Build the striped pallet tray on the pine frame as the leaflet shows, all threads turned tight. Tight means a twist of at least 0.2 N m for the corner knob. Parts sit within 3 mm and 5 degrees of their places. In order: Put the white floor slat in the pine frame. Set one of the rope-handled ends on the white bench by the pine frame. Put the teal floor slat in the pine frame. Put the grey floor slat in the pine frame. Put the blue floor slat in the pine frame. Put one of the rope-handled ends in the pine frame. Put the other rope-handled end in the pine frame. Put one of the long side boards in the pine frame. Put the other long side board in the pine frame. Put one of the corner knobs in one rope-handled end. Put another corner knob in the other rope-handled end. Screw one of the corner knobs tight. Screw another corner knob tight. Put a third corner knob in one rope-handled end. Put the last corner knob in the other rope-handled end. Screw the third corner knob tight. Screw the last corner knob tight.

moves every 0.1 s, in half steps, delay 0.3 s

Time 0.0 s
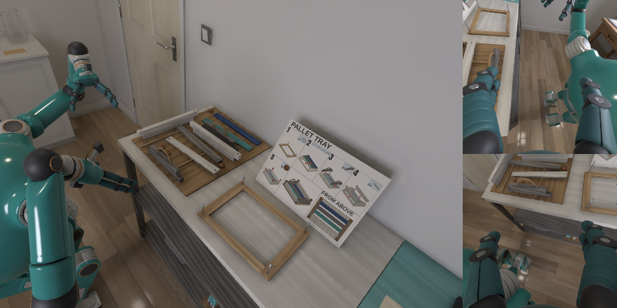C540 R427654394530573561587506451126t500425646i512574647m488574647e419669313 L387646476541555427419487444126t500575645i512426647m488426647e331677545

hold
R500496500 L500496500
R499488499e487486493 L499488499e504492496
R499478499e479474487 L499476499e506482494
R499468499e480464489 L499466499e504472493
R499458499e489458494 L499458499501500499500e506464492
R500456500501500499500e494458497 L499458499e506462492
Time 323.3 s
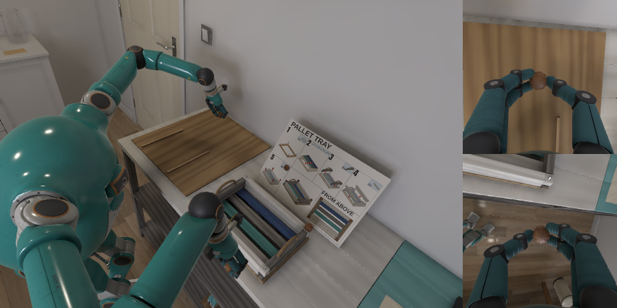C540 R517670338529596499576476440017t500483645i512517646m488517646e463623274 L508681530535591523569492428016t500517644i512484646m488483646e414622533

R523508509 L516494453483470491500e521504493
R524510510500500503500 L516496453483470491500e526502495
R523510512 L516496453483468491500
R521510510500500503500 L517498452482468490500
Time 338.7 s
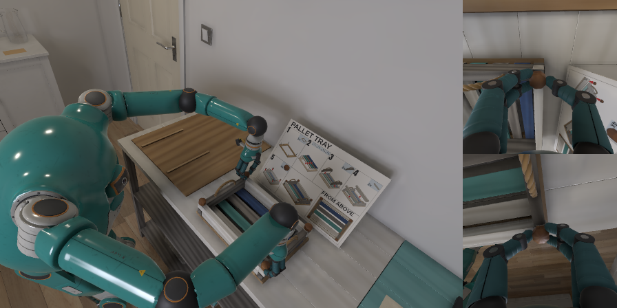C540 R546693351499600500550500413017t500482645i512515646m488517646e489639305 L537693446500600500584500555018t500517644i512481646m488482646e474639486

R501498499500608497500 L499500501500606500500
R501498499500608497500 L499500501499608501500
R500498497500608500500 L499500501499608501500
R500498497500608500500 L499500501500606500500
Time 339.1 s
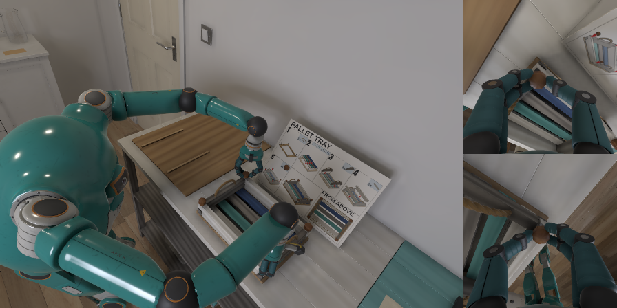C540 R546693351500600500470500405017t500482645i512515646m488517646e489640305 L537693445500600500597500477017t500517644i512482646m488482646e474638485

R500498497499608499500e499494499 L499500501499606499500
R501498499499608499500 L500500503499606501500
R501498499500610497500 L500500503500606500500
R500500497500610497500 L499500501500608500500
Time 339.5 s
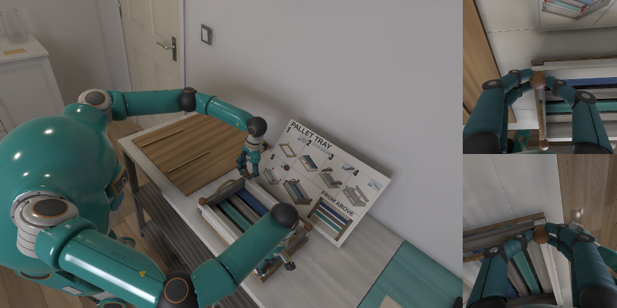C540 R547693351500600500409500458017t500482645i512515646m488517646e489640305 L537693445500600500549500413017t500517644i512482646m488483646e474638485

R500498497500608500500 L499500501500608500500
R499498499500608500500 L499500501499606501500
R499498499499610499500 L499500501499608501500
R499498499500608497500 L500500500497608500500
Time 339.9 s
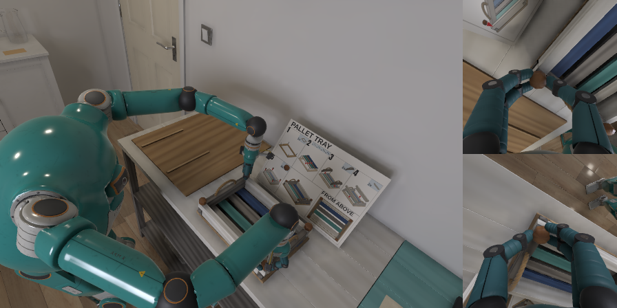C540 R547693351500600500408500538017t500483645i512515646m488517646e488640305 L536693445500600500471500404017t500517644i512482646m488483646e473638486

R499500499501608499500 L500500500499608499500
R499500499500608500500 L500500500500606500500
R499498499500608500500t500512495i500491496m500490497 L500500500500606500500t500490496i500508497m500508497
R499498499499602499500t500510496i500492497m500491498 L500500500499600501500t500491497i500507498m500507498
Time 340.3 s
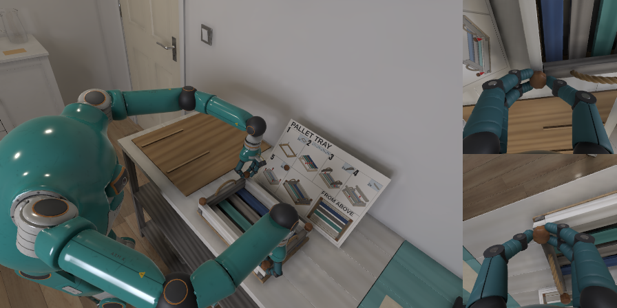C540 R546693351500600500465500594017t500483645i512516646m488517646e488641305 L536693446500600500410500456017t500517644i512482646m488483646e473637486

R499498499499564499500m500492498 L500500500499564501500t500492497m500506498
hold
R500500500
hold
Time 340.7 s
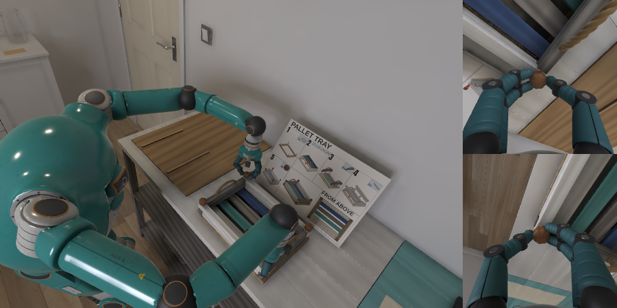C540 R546693350500600500543500590017t500483645i512516646m488517647e488642305 L536693446500600500405500533018t500517644i512482646m488483646e473637487

Rt500507497i500494498m500493498 Lt500494498i500505498m500505498
Rt500502499i500498499m500498499 L499500499500498500500t500498499i500502499m500502499
R500498500500496500500t500499500i500501500m500501500 L499500499500494500500t500501500i500499500m500499500
R499498499500488500500t500498500i500502500m500502500 L500500500500488500500t500502500i500498500m500498500
R499500499501476501500t500497500i500503500m500504500 L500500500500478500500t500503500i500497500m500497500
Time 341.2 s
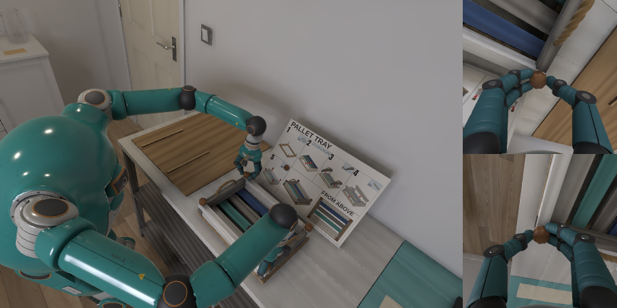C540 R546693350500600500551500586017t500482645i512516646m488518647e488642305 L536693446500600500409500541018t500517645i512481646m488482646e473637486

R500500500501444501500t500496500i500504500m500504500 L499500499501444499500t500504500i500496500m500496500
R501500501500410500500t500495500i500507500m500506500 L499498499501410499500t500506500i500495500m500495500
R503498500500396500500t500495500i500506500 L500498500500398500500i500497500
R503498500500394503500i500504500m500503500 L501500499500396500500
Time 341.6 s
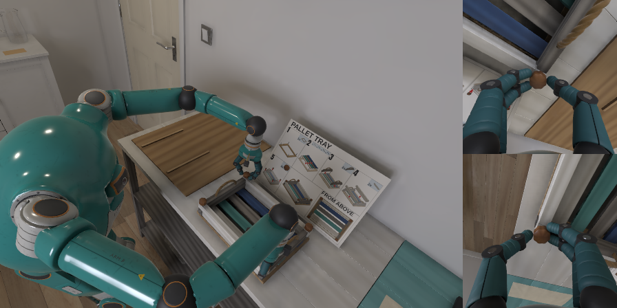C540 R546693350500600500537500593024t500480645i512519647m488521647e488642305 L536693446500600500404500527023t500520645i512479646m488480646e473637487

R501500501500394503500i500501500 L501500499500394500500
R501500501500392500500 L501500499501394499500t500501501
R500500500500394500500m500499500 L501500499503396500500
R500500500499394501500 L501500499500394500500
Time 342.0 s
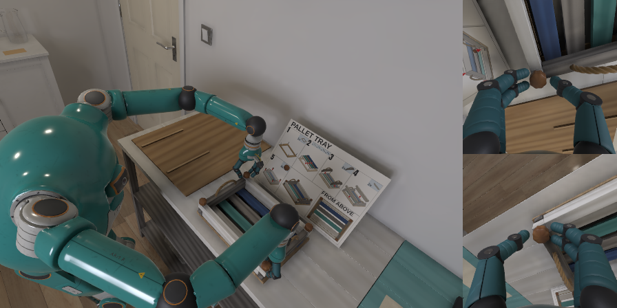C540 R546692350500600500461500592034t500474645i512525647m488526647e488641305 L536693445500600500413500451032t500525645i512475646m488475646e473637486

R500500503500394503500 L503498500500394500500
R500498503501392501500 L501500501500394500500
R501498501500394500500 L501500501501396499500
R500498500500394500500 L501500501503394500500
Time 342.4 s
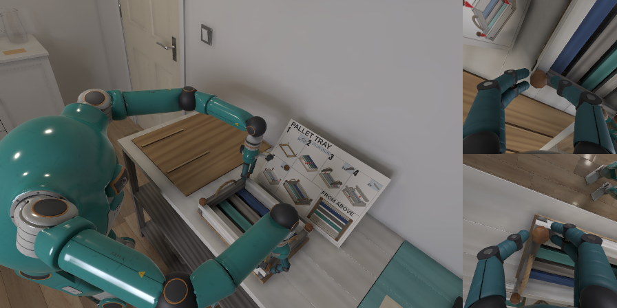C540 R547693351500600500406500535034t500474645i512525647m488525647e488640305 L537693445500600500475500403033t500526646i512475646m488475646e473638486

R499500501500394503500 L503498500500394500500
R499500501500394503500 L501498499500394500500
R500500503500394500500 L501500501501394499500
R500500500500394500500 L501500501501396499500
